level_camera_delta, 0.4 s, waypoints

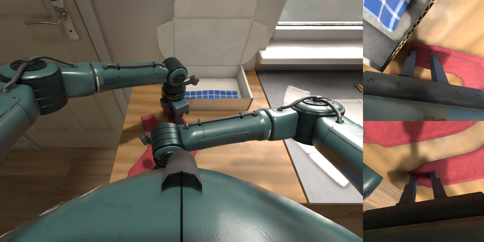R -29 515 181, 0 100 0, 47 0 88, 30. L -22 515 401, 0 100 0, 46 0 -89, 30. Base. Head 0 53. Camera 529, 0 80 60, 100 0 0

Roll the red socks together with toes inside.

R500503500499500500479 L499503499499500499480
